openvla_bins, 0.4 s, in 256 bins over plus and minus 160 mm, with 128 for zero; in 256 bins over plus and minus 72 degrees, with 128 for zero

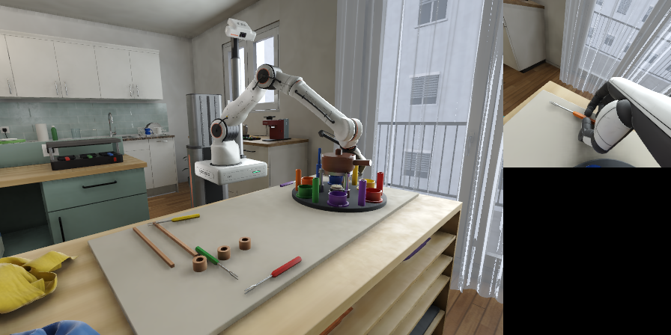R 405 58 1168, -17 90 41, 74 -16 66, 0, tips 25 52 154, 26 77 157, 9 62 98, -14 57 87, -30 57 79. Base. Camera 315, -3 -98 -20

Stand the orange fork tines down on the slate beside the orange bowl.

127 97 121 131 138 134 0 128 128 128 128 128 128 128 128 124 129 129 125 127 129 125 128 128 128
